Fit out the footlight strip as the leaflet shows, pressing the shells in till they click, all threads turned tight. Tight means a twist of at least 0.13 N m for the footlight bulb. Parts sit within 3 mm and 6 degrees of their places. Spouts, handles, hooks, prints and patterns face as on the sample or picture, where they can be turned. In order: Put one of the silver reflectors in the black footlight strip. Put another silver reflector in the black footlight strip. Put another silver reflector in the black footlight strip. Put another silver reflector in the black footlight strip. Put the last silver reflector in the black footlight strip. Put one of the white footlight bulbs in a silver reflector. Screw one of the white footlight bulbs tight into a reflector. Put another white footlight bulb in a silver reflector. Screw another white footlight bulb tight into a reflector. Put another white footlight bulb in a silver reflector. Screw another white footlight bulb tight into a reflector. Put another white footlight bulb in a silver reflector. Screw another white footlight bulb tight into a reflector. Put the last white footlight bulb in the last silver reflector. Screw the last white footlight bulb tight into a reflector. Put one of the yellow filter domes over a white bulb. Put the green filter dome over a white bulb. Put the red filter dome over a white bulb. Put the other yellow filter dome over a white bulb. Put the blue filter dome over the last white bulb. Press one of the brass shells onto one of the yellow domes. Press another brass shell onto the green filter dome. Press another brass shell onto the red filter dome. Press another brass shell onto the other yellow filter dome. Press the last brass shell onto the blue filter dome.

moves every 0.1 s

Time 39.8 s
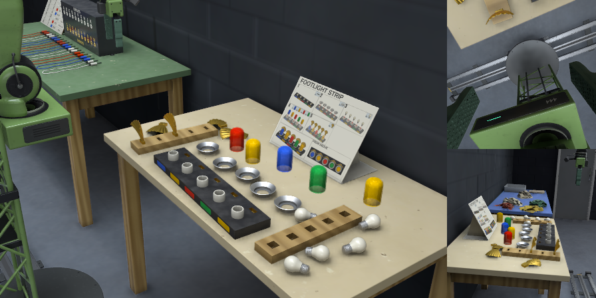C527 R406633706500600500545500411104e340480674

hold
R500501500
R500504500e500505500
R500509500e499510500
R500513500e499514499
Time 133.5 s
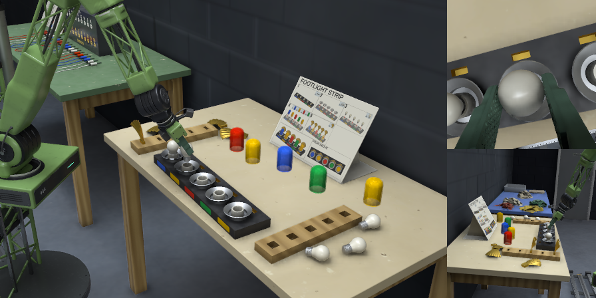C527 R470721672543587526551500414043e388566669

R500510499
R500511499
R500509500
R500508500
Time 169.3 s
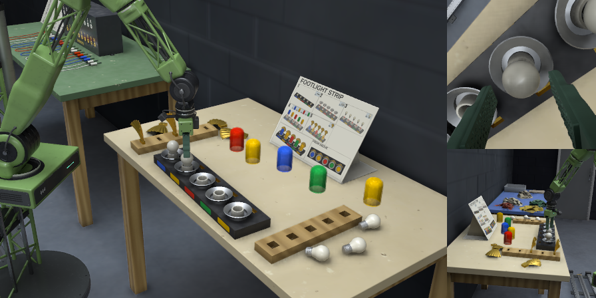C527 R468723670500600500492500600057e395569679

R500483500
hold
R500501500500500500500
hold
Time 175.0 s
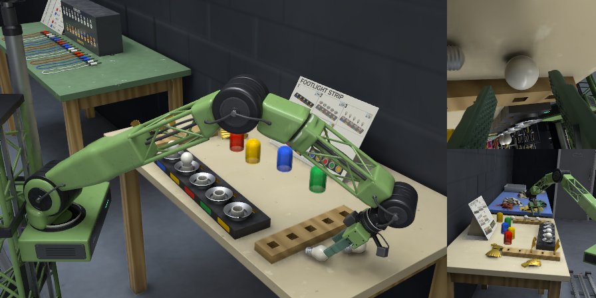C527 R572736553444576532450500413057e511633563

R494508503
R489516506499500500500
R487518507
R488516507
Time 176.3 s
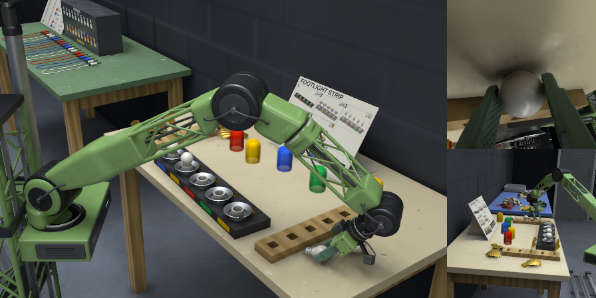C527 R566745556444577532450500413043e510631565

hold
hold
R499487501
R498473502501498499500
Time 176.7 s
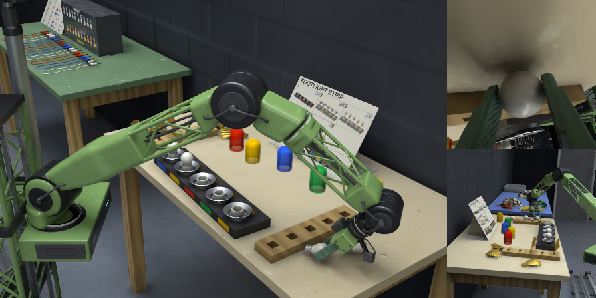C527 R566743557444577532450500413043e509630565

R491462509505493497500
R484462517510487494500
R475468526515480491500
R469478532519475490500
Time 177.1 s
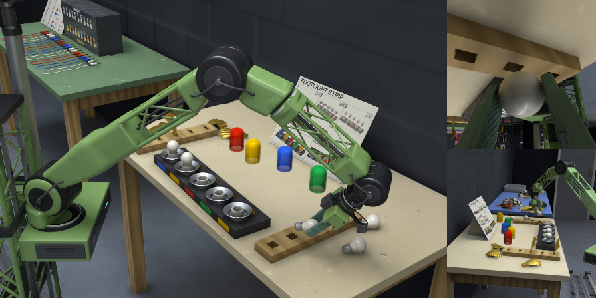C527 R557727565445577532474520406043e501616570

R467487535520472489500
R466493535520472488500
R466496536520472489500
R466497536520472489500
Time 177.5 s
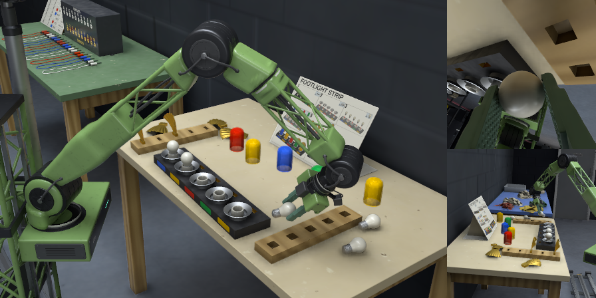C527 R542724581445577532520549415043e491602580

R466496535520472489500
R465496536520472488500
R466497536520472488500
R466496536520472489500
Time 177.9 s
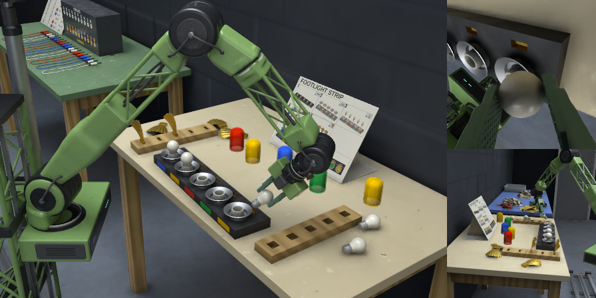C527 R529723595446578532556561444043e483592589

R466496536520472489500
R465496536520472489500
R465496536520472489500
R465497536520471488500
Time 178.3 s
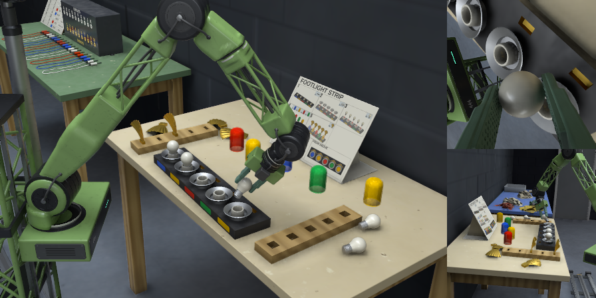C527 R512721614446578532582557500043e474584599

R465496536520471488500
R464496536519472489500
R465497537519472489500
R465497537519471489500
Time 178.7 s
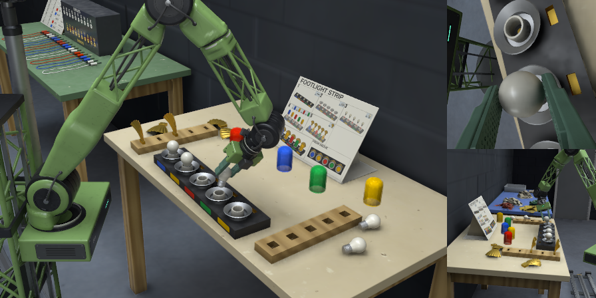C527 R496720630446579531579535550043e465576609

R465496536519471489500
R466497535519472490500
R470499531516476491500
R476502525513481493500
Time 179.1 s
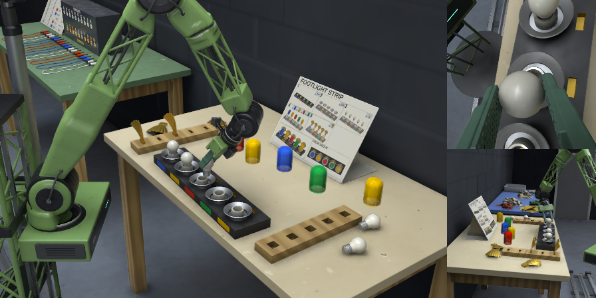C527 R482719645446579530556507583043e456571618

R485504515509488495500
R493505507504494498500
R498504503
R500501501501500500500
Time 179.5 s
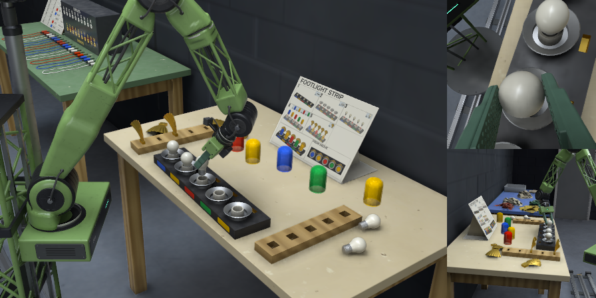C527 R479721648446579530548500587043e455571621

hold
hold
R500505501
R500510501
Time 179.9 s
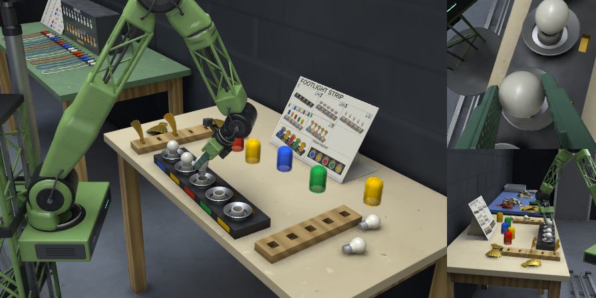C527 R479722648446579530549500587043e456572621

R500511501
R500509500
R500508500
R500508500
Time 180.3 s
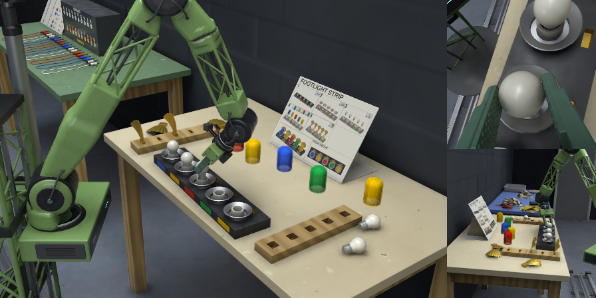C527 R479726648446579530549500587043e460574622

hold
R500502500
hold
hold
R500502500499500500514
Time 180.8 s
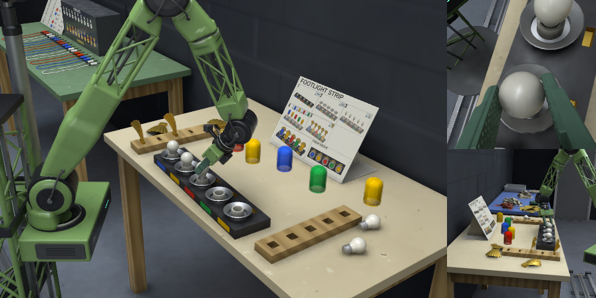C527 R479727648446579530549500587043e461574622

hold
hold
hold
hold
hold
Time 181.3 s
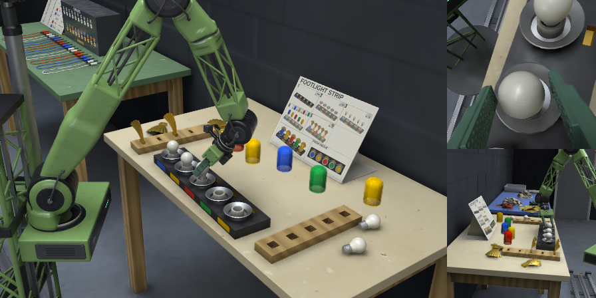C527 R479727648446579530549500587057e461575622

hold
hold
R501500500499498494500
R501501499498495487500
R501501499496491480500
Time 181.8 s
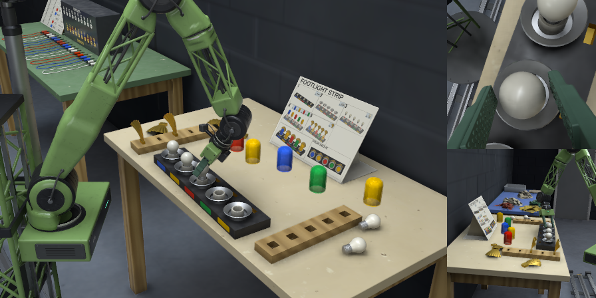C527 R479728648456586525544496590057e456572623

R504502499493487475500
R503501498492484473500
R504501498493481474500
R504501498493478478500
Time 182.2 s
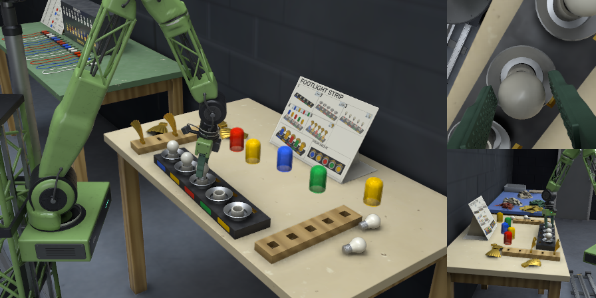C527 R481728647488599507517495598057e440564628

R503500499494477483500
R502500499496481489500
R501500499498486495500
hold
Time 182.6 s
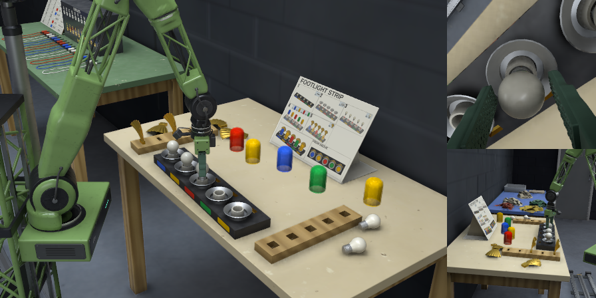C527 R482728647500600501492499600057e433561630

R500500500500498500500
hold
hold
R501500499499500500485
